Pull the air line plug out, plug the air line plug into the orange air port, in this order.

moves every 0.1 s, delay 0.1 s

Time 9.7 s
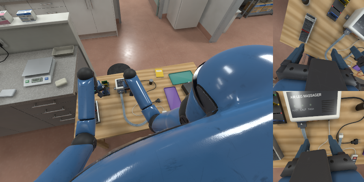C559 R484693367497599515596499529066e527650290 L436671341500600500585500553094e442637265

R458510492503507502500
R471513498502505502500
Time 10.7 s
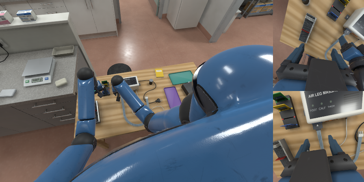C559 R467699366495598521598500520066e521649292 L436671341500600500585500553094e442637266

R499520516
R499523515
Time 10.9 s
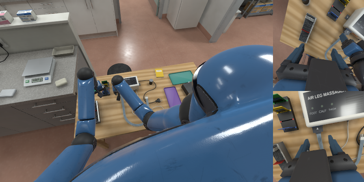C559 R467704369496598521598500520066e519648294 L436671341500600500585500553094e442637266

R499524512
R498523508
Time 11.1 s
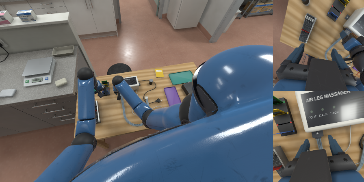C559 R467709372496598521598500520066e518647296 L436671341500600500585500553094e442637265

R498518505 L500499499
R499512503
